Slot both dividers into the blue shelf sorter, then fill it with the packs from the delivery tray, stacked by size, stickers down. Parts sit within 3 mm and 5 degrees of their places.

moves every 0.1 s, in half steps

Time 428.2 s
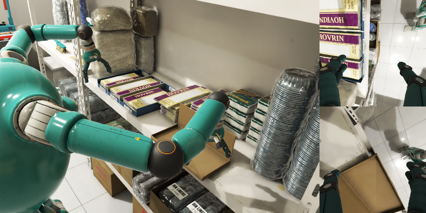C530 R551655431500600500403500476126t500417641i512582642m488582642e508604371 L423637570516598513424521439123t500569646i512429647m488429647e339588568

L508532571t500505499
L511536582
L511540587e517516505
L509540589503500500500
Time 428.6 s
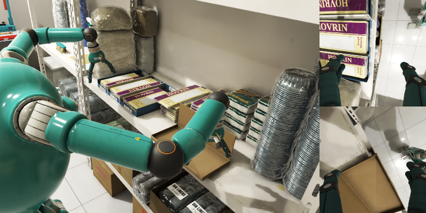C530 R551655431500600500403500476126t500417641i512582642m488582642e508604371 L425645587516598512423520439126t500574645i512427647m488427647e342592569

L509538586
L509540580
L510540570
L510540556
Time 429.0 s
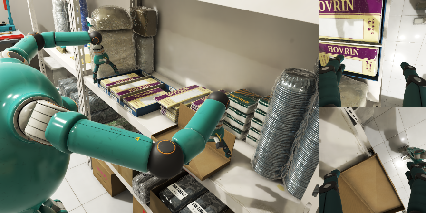C530 R551655431500600500403500476126t500417641i512582642m488582642e508604371 L427653604516598513423521439126t500574645i512427647m488427647e348597570

L510540542
L509540531
L509538522
L507532515
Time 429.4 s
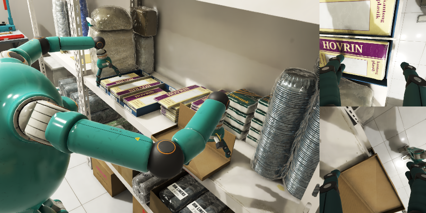C530 R551655431500600500403500476126t500417641i512582642m488582642e508604371 L429662612516598513423521439126t500574645i512427647m488427647e353602570

L506522508
L503512506
L503506503
hold
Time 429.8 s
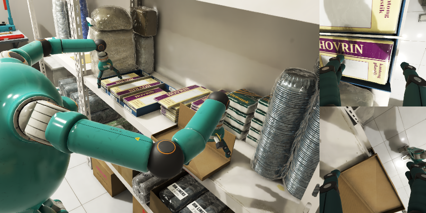C530 R551655431500600500403500476126t500417641i512582642m488582642e508604371 L430665613516598513423521439126t500574645i512427647m488427647e355604570

L500500500
hold
hold
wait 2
L500504500
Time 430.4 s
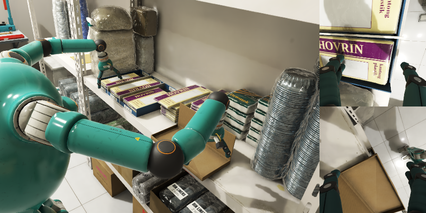C530 R551655431500600500403500476126t500417641i512582642m488582642e508604371 L430665613516598513423521439126t500574645i512427647m488427647e354604570

L500512500
L500516500
L500510500
hold
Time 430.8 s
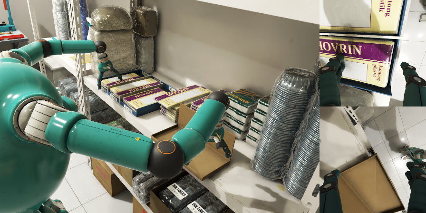C530 R551655431500600500403500476126t500417641i512582642m488582642e508604371 L430667613517598514424522439126t500574645i512427647m488427647e354605570

L500506500
L499506501
L496504502
L494504503
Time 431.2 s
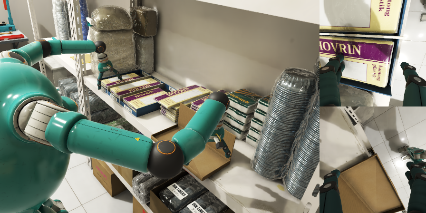C530 R551655431500600500403500476126t500417641i512582642m488582642e508604371 L430667613517598514423522440126t500574645i512426646m488426646e354605570

L493504504
L492504506
L492504506
L494504506m500502500
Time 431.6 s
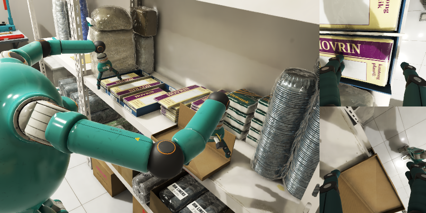C530 R551655431500600500403500476126t500417641i512582642m488582642e508604371 L429667614517598514423522440126t500574645i512426646m488426646e353605570

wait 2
Li500501500m500502501
Lm500503501
Li500501500
Lm500503502
hold
L497504500i500501501m500503502
hold
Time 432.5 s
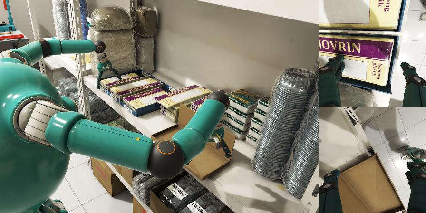C530 R551655431500600500403500476126t500417641i512582642m488582642e508604371 L428667614517598514423522440126t500574645i512426646m488426647e353605570

Li500502501
hold
hold
Lm500504501
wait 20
Li500501500
hold
hold
hold
hold
Li500501501
hold
Lm500504501
hold
hold
hold
hold
hold
hold
hold
Lm500503502
hold
hold
hold
Lm500502501
hold
hold
Lm500502500
hold
hold
Li500500499
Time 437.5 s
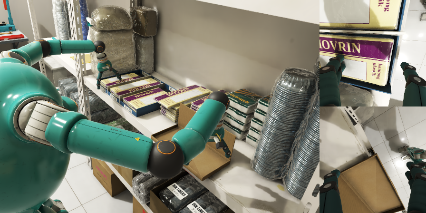C530 R551655431500600500403500476126t500417641i512582642m488582642e508604371 L428667614517598514423522440126t500574645i512427646m488427647e353605570

hold
Lm500501501
Li500501500
Li500501501
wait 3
Lm500501500
hold
Li500501501
hold
hold
Lm500501500
Li500502500
L499506501
hold
L497506500
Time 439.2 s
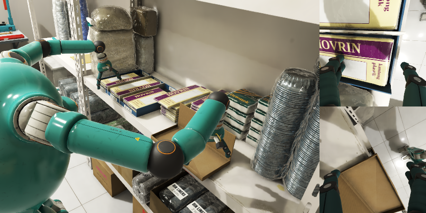C530 R551655431500600500403500476126t500417641i512582642m488582642e508604371 L428667614517598514423522440126t500574645i512427646m488427646e353605570

L496506499
L493504499
Li500502501
L494506500m500502501
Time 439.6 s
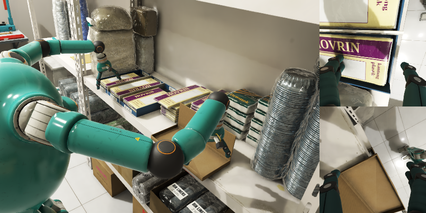C530 R551655431500600500403500476126t500417641i512582642m488582642e508604371 L428667614517598514423522440126t500574645i512426646m488426646e352605570

hold
L497504500
Li500504502
Lm500503502
Lm500504502
Li500504502
hold
Li500505501
Li500505501m500504501
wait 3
Li500504502
hold
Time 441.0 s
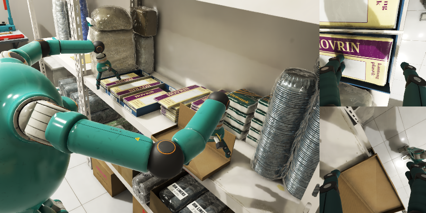C530 R551655431500600500403500476126t500417641i512582642m488582642e508604371 L428667614517597514423522440126t500574645i512427647m488427646e352605570

hold
hold
hold
hold
hold
hold
hold
Li500503501
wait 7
Li500503500
hold
hold
Lm500503502
hold
hold
hold
Li500502502m500503501
hold
hold
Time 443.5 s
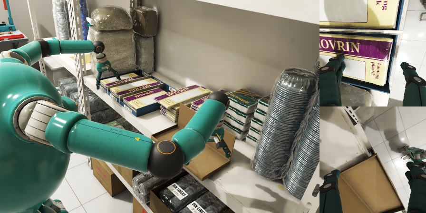C530 R551655431500600500403500476126t500417641i512582642m488582642e508604371 L427667614517597514424522440126t500574645i512428647m488427647e352605570

hold
Lm500503500
Li500501500
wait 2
Li500500501
Li500500501
Li500499500
Li500500499
hold
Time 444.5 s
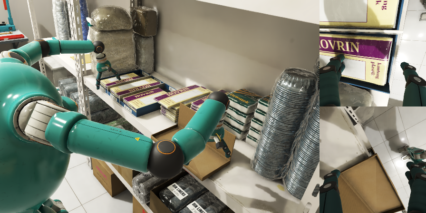C530 R551655431500600500403500476126t500417641i512582642m488582642e508604371 L427667614517598514423522440126t500574645i512427647m488427646e352605570

hold
Lm500503502
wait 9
Lm500503501
Li500500501
hold
hold
hold
Li500501500
hold
hold
Lm500503500
hold
hold
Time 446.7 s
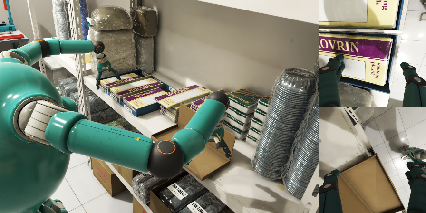C530 R551655431500600500403500476126t500417641i512582642m488582642e508604371 L427667614517598514423522440126t500574645i512427647m488427646e352605570

Lm500504501
Li500501500
Lm500504502
L497504500
hold
L496504499
Lm500504502
Li500502501
L496506499
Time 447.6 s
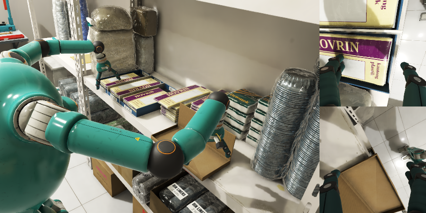C530 R551655431500600500403500476126t500417641i512582642m488582642e508604371 L427667614517598514423522440126t500574645i512426646m488426646e352605570

Lm500505502
Li500503501
L499504499
Lm500506502
Li500503501
Li500503501m500506502
Lm500506502
hold
Li500503501m500506502
hold
hold
Lm500506502
hold
hold
Lm500507502
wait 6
Li500502501
hold
hold
Lm500506503
hold
Li500501501
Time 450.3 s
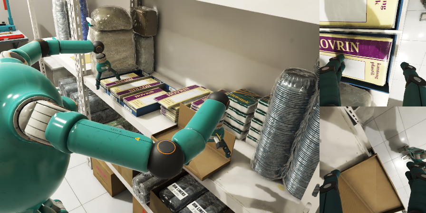C530 R551655431500600500403500476126t500417641i512582642m488582642e508604371 L427667614517597514424522439126t500574645i512427647m488427647e352605570

hold
hold
hold
L497506500
Li500501500m500506501
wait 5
Li500500499
hold
hold
hold
hold
Li500500501
hold
hold
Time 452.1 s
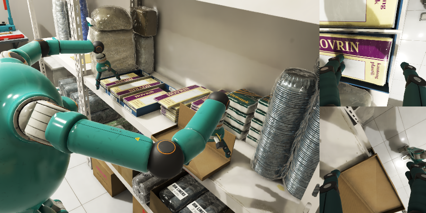C530 R551655431500600500403500476126t500417641i512582642m488582642e508604371 L427667614517598514424522440126t500574645i512427647m488427646e352605570

hold
Lm500506502
Lm500506503
L496506499
hold
L496504499
hold
L497506500
hold
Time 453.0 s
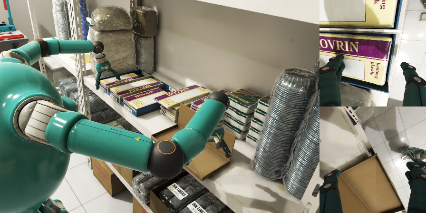C530 R551655431500600500403500476126t500417641i512582642m488582642e508604371 L427667614517597514423522440126t500574645i512426647m488427647e351605570

hold
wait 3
L497500500m500507501
L496494499i500502500
L496482496i500501500
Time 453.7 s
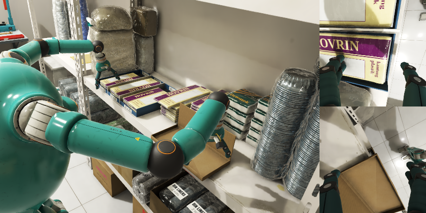C530 R551655431500600500403500476126t500417641i512582642m488582642e508604371 L426666614517598514423521439126t500574645i512428647m488431647e351604570

L494470492m500504501
L488456478i500499500m500498500
L478450462m500495499
L465442447m500495499
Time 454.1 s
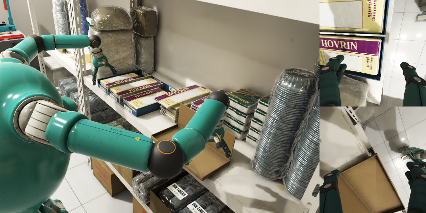C530 R551655431500600500403500476126t500417641i512582642m488582642e508604371 L423657608516598514423521439126t500574645i512427647m488429647e346599570

L456440436
L454440429
L454442429
L457442435
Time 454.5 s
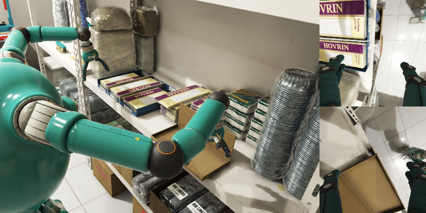C530 R551655431500600500403500476126t500417641i512582642m488582642e508604371 L413644593517598514424522439126t500574645i512427647m488428647e333589566

L460448440
L471462456
L482476472
L491488486
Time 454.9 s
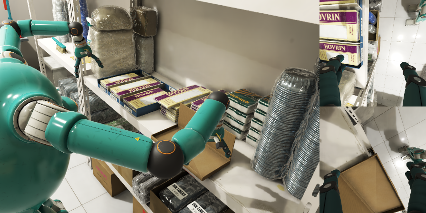C530 R551655431500600500403500476126t500417641i512582642m488582642e508604371 L407636584516598514424521439126t500574645i512427647m488427647e325581562

L498496496
hold
hold
hold
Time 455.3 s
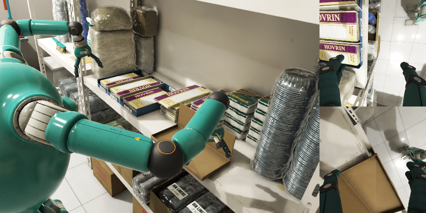C530 R551655431500600500403500476126t500417641i512582642m488582642e508604371 L407636584516598513424521439126t500574645i512427647m488427647e324581561

hold
hold
hold
hold
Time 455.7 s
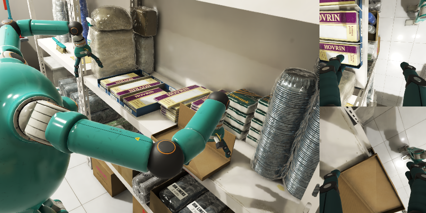C530 R551655431500600500403500476126t500417641i512582642m488582642e508604371 L407636584516598513423521439126t500574645i512427647m488427647e325581561

hold
hold
hold
hold
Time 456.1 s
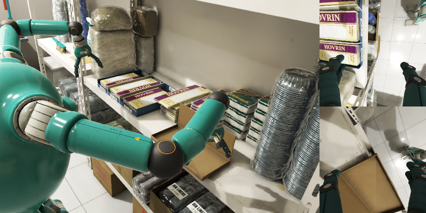C530 R551655431500600500403500476126t500417641i512582642m488582642e508604371 L407636584516598513423521439126t500574645i512427647m488427647e325581561

done
